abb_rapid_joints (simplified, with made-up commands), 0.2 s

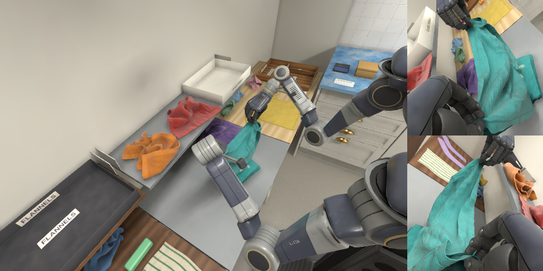R joints 18 29 7 90 48 -110 -78, 487 -220 322, 17 12 -98, 28 95 17, 0, tips 17 41 123, 22 56 126, 4 56 125, -13 50 121, -28 52 109. L joints 27 41 -38 93 55 -94 -54, 507 100 350, 18 3 -98, -17 99 0, 0, tips 15 -44 122, 21 -57 125, 4 -55 124, -13 -51 122, -27 -53 109. Torso joints 796. Base. Camera 250 497 978, 43 -56 -71, -84 -54 -8
T_ROB_R: MoveAbsJ [17.6,29.2,6.9,90.3,47.5,-110.1,-78.4], v10, fine, tool0;
T_ROB_R: g_MoveTo 0.0;
T_ROB_R: Set_thumb [16.6,41.1,122.9];
T_ROB_R: Set_index [21.7,55.6,125.7];
T_ROB_R: Set_middle [4.2,55.8,125.2];
T_ROB_R: Set_ring [-12.8,49.7,121.2];
T_ROB_R: Set_little [-27.7,51.8,109.1];
T_ROB_L: MoveAbsJ [26.6,40.6,-37.9,92.6,55.1,-93.8,-54.3], v10, fine, tool0;
T_ROB_L: g_MoveTo 0.0;
T_ROB_L: Set_thumb [15.1,-43.8,121.6];
T_ROB_L: Set_index [21.1,-56.8,125.0];
T_ROB_L: Set_middle [3.7,-54.6,123.9];
T_ROB_L: Set_ring [-12.8,-51.5,122.1];
T_ROB_L: Set_little [-27.4,-53.5,109.0];
Set_torso [796.1];
Set_base [0.0,0.0,0.0];

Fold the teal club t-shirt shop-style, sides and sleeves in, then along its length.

T_ROB_R: MoveAbsJ [15.4,27.0,6.1,92.1,46.1,-106.9,-76.2], v100, fine, tool0;
T_ROB_R: Set_thumb [16.6,53.7,117.8];
T_ROB_R: Set_index [20.7,46.2,122.3];
T_ROB_R: Set_middle [4.4,51.0,123.1];
T_ROB_R: Set_ring [-12.8,49.7,121.1];
T_ROB_R: Set_little [-27.5,52.6,109.1];
T_ROB_L: MoveAbsJ [27.7,41.3,-37.2,95.1,55.4,-95.0,-54.4], v100, fine, tool0;
T_ROB_L: Set_thumb [16.8,-51.7,118.3];
T_ROB_L: Set_index [20.4,-48.0,121.7];
T_ROB_L: Set_middle [4.0,-53.6,123.1];
T_ROB_L: Set_ring [-12.8,-51.3,122.0];
T_ROB_L: Set_little [-27.3,-53.4,109.0];
Set_base [0.0,-0.1,0.0];
